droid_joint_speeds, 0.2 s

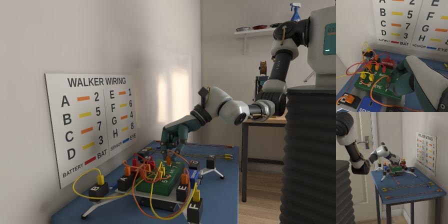R joints 29 0 69 -30 -55 85, 655 -287 105, 53 19 -83, 40 -91 5, 1, tips 16 35 124, 16 58 126, 7 45 64, -10 42 57, -22 42 52. Torso joints 399. Base. Camera 1026 111 324, -67 -72 -16, -73 69 -4

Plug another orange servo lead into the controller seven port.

[0.00, 0.00, 0.00, 0.00, 0.00, 0.00, 1.00, 0.005, 0.016, -0.004, 0.005, -0.014, -0.006, 0.000, 0.000, 0.000, 0.000, 0.005, -0.001, -0.002, 0.000, -0.005, 0.000, 0.000, 0.000, 0.00]
